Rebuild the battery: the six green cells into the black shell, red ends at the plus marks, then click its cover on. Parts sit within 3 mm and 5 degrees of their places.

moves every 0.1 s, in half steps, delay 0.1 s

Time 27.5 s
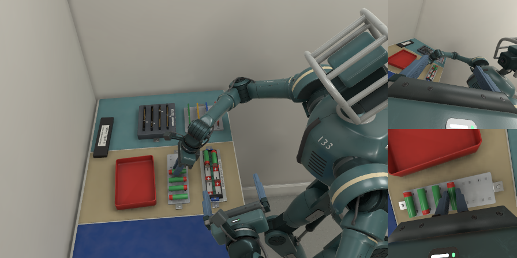C544 R469783485457590498495500600017e534742548 L512685388490507599594467511110e562741331

R514450497502478500500
R520470496502468498500
R522484496502464498500
R524492495502462498500
R524496495504462498500
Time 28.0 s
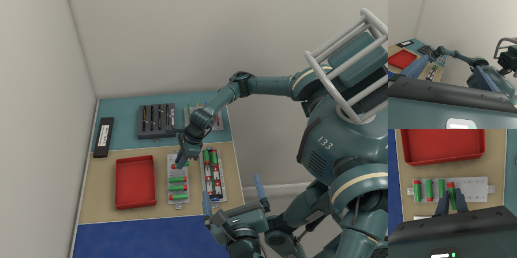C544 R473774484459591491474498597017e534738551 L512685388490507599594467511110e562741331

R524500497504464496500
R524502495502462496500
R524502495502462498500
R524502497504464498500
R526502495504464498500
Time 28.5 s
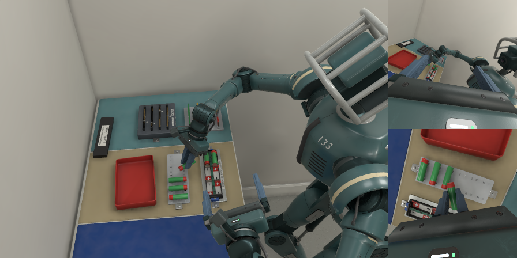C544 R479773483467592480442497582017e537736556 L512685388490507599594467511110e562741331

R526500495502462498500
R526500497502462498500
R524502497502462496500
R524502497504464496500
R524502499504464498500
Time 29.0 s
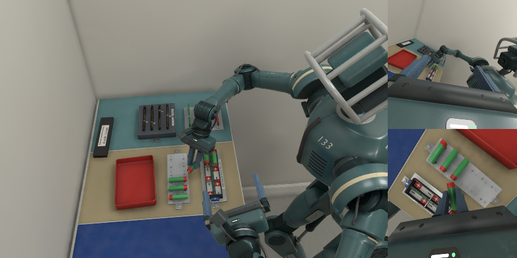C544 R486774482478593472418497557017e539735558 L512685388490507599594467511110e562741331

R526502499504462498500
R526502497502462498500
R524500497502464498500
R526500499502464498500
R524500499504462498500
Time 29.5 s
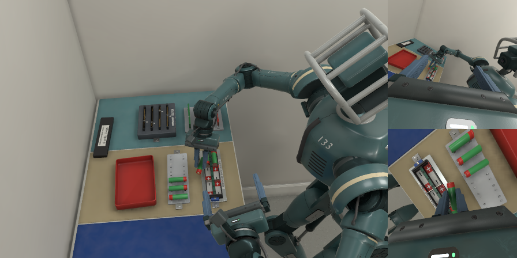C544 R492774481490595469403498526017e540734559 L512685388490507599594467511110e562741331

R524502499504462498500
R522502500502466498500
R516500500502478498500
hold
R500500498
